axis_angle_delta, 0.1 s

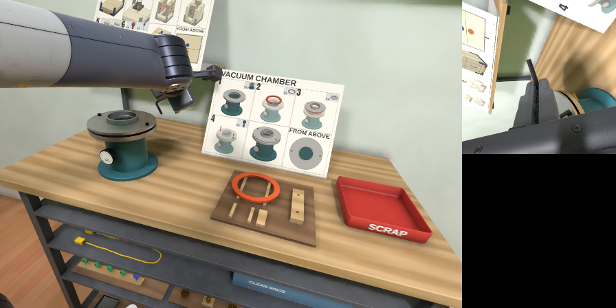R 534 -129 246, 89 16 -43, -30 -51 -80, 4. Base. Camera -45 -267 405, 88 -2 -48, 2 -100 8

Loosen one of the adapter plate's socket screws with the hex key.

position: 1.4 2.0 -2.2; rotation: 0.96 0.17 -0.23 17.8; gripper: 0.0
base: 0.0 0.0 0.0
